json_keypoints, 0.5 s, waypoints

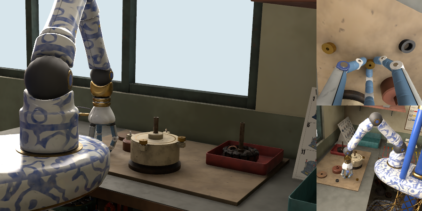R 377 289 27, 0 -1 -100, 98 19 0, 21, tips 0 -16 148, 17 10 147, -17 10 148. Base. Camera -406 -1039 473, 60 78 -19, 80 -60 3
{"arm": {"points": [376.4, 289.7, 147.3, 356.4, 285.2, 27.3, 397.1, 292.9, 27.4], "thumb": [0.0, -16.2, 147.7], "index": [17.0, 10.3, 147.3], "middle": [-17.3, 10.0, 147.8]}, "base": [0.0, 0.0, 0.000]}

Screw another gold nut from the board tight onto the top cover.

{"arm": {"points": [385.7, 285.2, 174.0, 375.4, 280.1, 54.0, 396.3, 290.6, 54.0], "thumb": [0.0, -2.1, 139.8], "index": [-1.1, -0.3, 136.9], "middle": [0.5, -0.1, 137.4]}, "base": [0.2, 0.1, 0.000]}
